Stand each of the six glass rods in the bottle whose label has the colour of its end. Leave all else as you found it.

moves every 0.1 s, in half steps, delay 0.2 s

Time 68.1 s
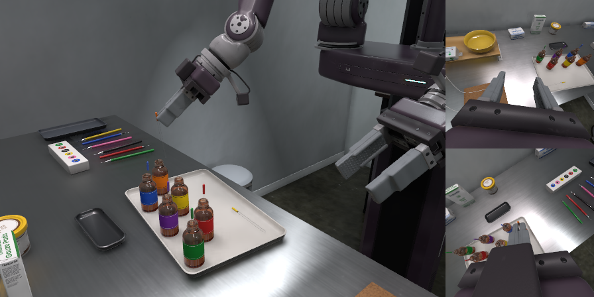C524 R473562419430570484477500597003e541468462 L546562355423559477474503596059e610465393

R495498503496500513500
R493500502495500517500
R495502503497500516500e504524499 Le496502499
R498504501
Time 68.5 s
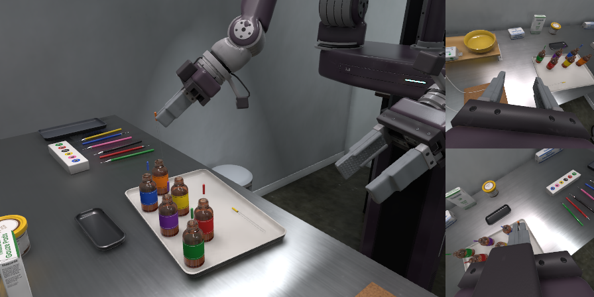C524 R472562419425564482477500597003e541470462 L547562355423559477474503596059e610465393

R500506500499500504500
R502506501
R501508502
R501506502
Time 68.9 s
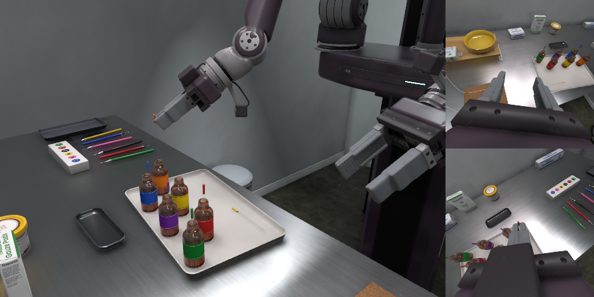C524 R472564419422560482477500597003e542473461 L546562355423559477474503596059e610465393

hold
hold
hold
R501520502
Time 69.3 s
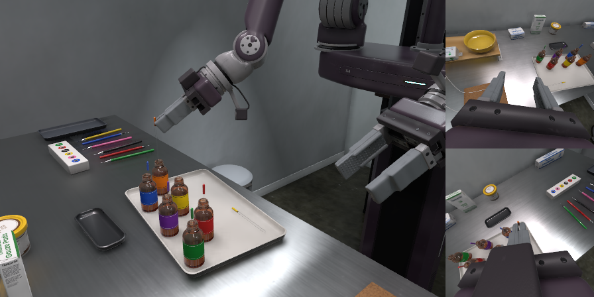C524 R472565419422560482477500597003e542474461 L546562355423559477474503596059e610465393

R501544502
R501558502
R501560502
R502544501
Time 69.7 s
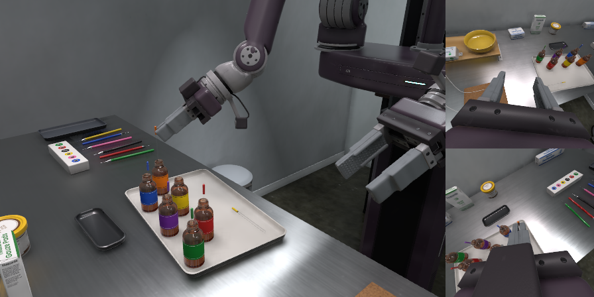C524 R472573419422561482477499597003e540480459 L547562355423559477474503596059e610465393

R503530503
R503516503
R501504502500500500513
hold
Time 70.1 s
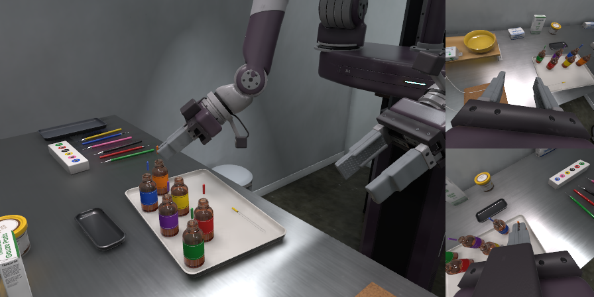C524 R472581419422560482477500597003e538486457 L547562355423559477474503596059e610465393

hold
hold
hold
hold
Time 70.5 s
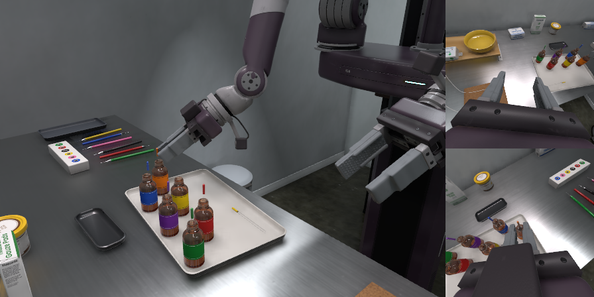C524 R472581419422560482477499597016e538486457 L547562355423559477474503596059e610465393

R513496500491502489500
R523494499483506480500
R524494497480508475500
R524498497477510472500
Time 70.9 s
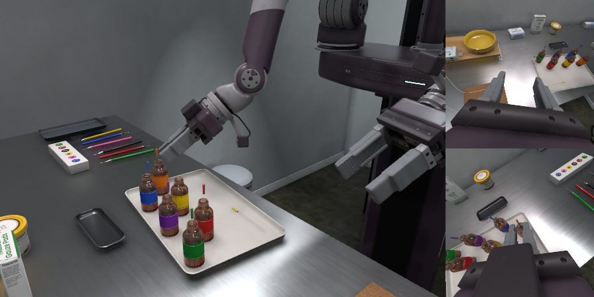C524 R474580419427565480479507598016e539484458 L546562355423559477474503596059e610465393

R525500495477510472500
R525500493480510471500
R523500492480512471500
R524502491480514469500
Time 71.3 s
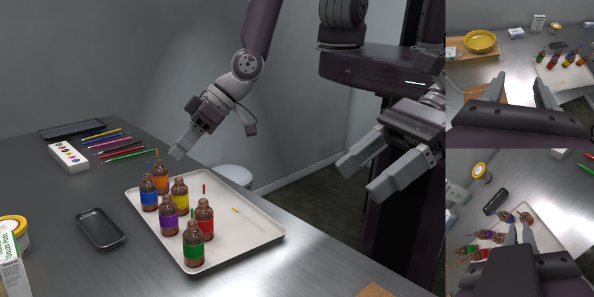C524 R479581417439575473490526596016e539479462 L546562355423559477474503596059e610465393

R524504491482514469500
R526506489482514469500
R524508489482512469500
R524508489484512470500
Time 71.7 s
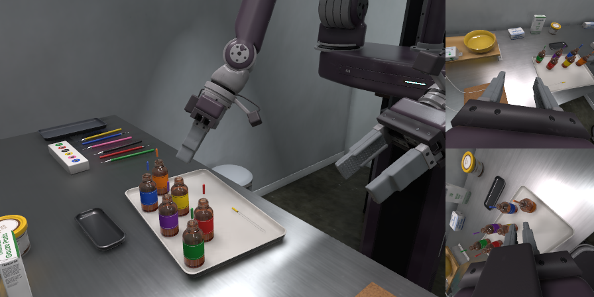C524 R485582414454583468508540591016e538478464 L546562355423559477474503596059e610465393

R524508489484514470500
R525510487485514468500
R525510487485514468500
R523510486485514468500
